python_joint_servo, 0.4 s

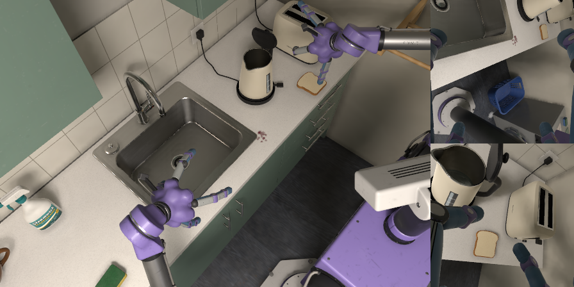R joints 7 113 125 -131 70 -41, 588 -492 342, 69 -28 -67, -37 -93 1, 68, tips 0 -50 179, 146 0 158, 0 38 179, -146 0 158. L joints 32 40 121 -130 125 -48, 503 193 306, 19 -72 -66, 51 -51 70, 195, tips 0 110 179, 110 0 179, 0 -110 179, -110 0 179. Camera 116 409 1262, 40 -33 -85, -72 -69 -7
right.servo_j([0.129, 1.965, 2.183, -2.288, 1.229, -0.709])
right.gripper.move(0.068)
right.move_thumb(0.000, -0.050, 0.179)
right.move_index(0.146, 0.000, 0.158)
right.move_middle(0.000, 0.038, 0.179)
right.move_ring(-0.146, 0.000, 0.158)
left.servo_j([0.550, 0.703, 2.110, -2.276, 2.178, -0.841])
left.gripper.move(0.195)
left.move_thumb(0.000, 0.110, 0.179)
left.move_index(0.110, 0.000, 0.179)
left.move_middle(0.000, -0.110, 0.179)
left.move_ring(-0.110, 0.000, 0.179)

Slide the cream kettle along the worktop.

right.servo_j([-0.047, 1.974, 2.089, -2.316, 0.987, -0.680])
right.gripper.move(0.048)
right.move_thumb(0.000, -0.039, 0.178)
right.move_index(0.145, 0.000, 0.159)
right.move_middle(0.000, 0.029, 0.177)
right.move_ring(-0.145, 0.000, 0.159)
left.servo_j([0.515, 0.363, 1.967, -2.474, 2.187, -0.934])
